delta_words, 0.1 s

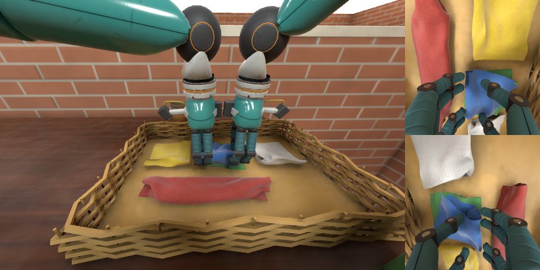R 86 202 282, -3 99 12, 2 12 -99, 28, tips 0 -24 145, 12 22 147, -12 22 147. L 0 202 276, 3 99 12, -3 -11 99, 29, tips 0 24 146, 12 -22 146, -12 -22 147. Base. Head 0 29. Camera 260, 0 48 88, 100 0 0

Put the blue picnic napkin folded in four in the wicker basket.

R up 7 near 2 tipnear 1 open 5t500498500i500503500m500503500 L left 1 up 7 near 2 tipnear 1 open 5t500502500i500498500m500498500 B500500500
